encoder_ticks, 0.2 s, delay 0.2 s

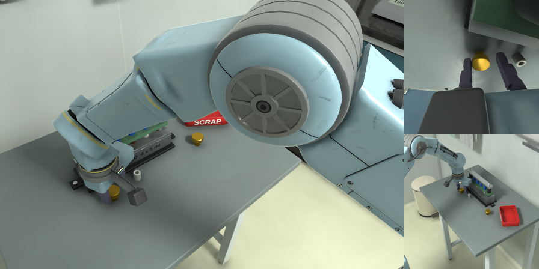R joints -25 59 -5 76 -8 53 -23, 639 236 26, 0 0 -100, 44 -90 0, 41. Torso joints 529. Camera 297 335 527, 50 -52 -69, -65 -75 8
1764,2718,1989,2910,1960,2653,1791,41,529

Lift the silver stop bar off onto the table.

1762,2714,1989,2912,1960,2655,1792,41,529
